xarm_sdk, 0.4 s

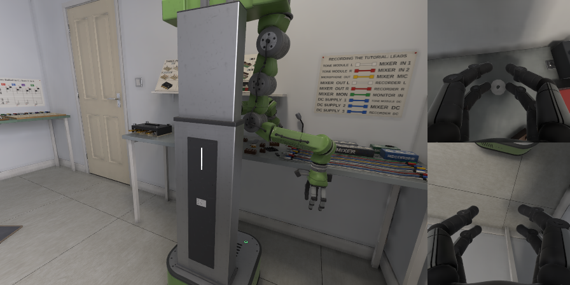R 36 -435 659, 0 0 -100, 98 22 0, 60, tips 18 -38 147, 18 38 147, -18 38 147, -18 -38 147. L 588 -165 847, 63 -10 -77, -16 -99 0, 18, tips 18 17 146, 18 -17 147, -18 -20 148, -18 19 148. Base. Camera -845 -375 1107, 87 42 -24, 44 -90 2
right.set_servo_cartesian([36.0, -435.4, 659.5, 179.9, -0.1, 102.5])
right.set_gripper_position(405)
right.move_thumb(18.4, -38.1, 146.6)
right.move_index(18.4, 37.9, 146.8)
right.move_middle(-18.4, 37.9, 146.8)
right.move_ring(-18.4, -37.9, 146.8)
left.set_servo_cartesian([588.4, -164.8, 846.9, 179.7, -39.9, -8.7])
left.set_gripper_position(124)
left.move_thumb(18.3, 17.3, 146.2)
left.move_index(18.4, -17.1, 146.8)
left.move_middle(-18.4, -20.1, 147.7)
left.move_ring(-18.4, 19.3, 147.9)
base.move(0.0, 0.0, 0.0)

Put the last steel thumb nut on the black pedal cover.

right.set_servo_cartesian([35.9, -435.3, 659.5, 179.9, 0.0, 102.5])
right.move_thumb(18.4, -38.6, 146.6)
right.move_index(18.4, 38.2, 146.8)
right.move_middle(-18.4, 38.2, 146.8)
right.move_ring(-18.4, -38.2, 146.8)
left.set_servo_cartesian([588.0, -152.4, 848.6, 179.8, -39.8, -7.3])
left.set_gripper_position(127)
left.move_thumb(18.3, 17.5, 146.3)
left.move_index(18.4, -17.5, 146.9)
left.move_middle(-18.4, -11.9, 144.6)
left.move_ring(-18.4, 13.4, 145.0)
